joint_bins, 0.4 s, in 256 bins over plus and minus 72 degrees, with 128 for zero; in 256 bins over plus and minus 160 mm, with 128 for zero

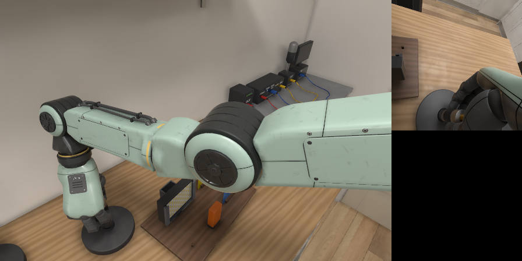R joints -9 59 28 11 -96 -127, 743 106 110, 27 -28 -92, -67 63 -39, 22, tips 19 34 148, 30 74 149, 8 77 150, -13 48 73. Torso joints 769. Base. Camera 336 297 641, 45 -67 -59, -82 -58 3

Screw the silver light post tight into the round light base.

130 123 139 133 136 189 15 129 134 125 128 125 127 128 125 126 128 130 125 128 128 128 128
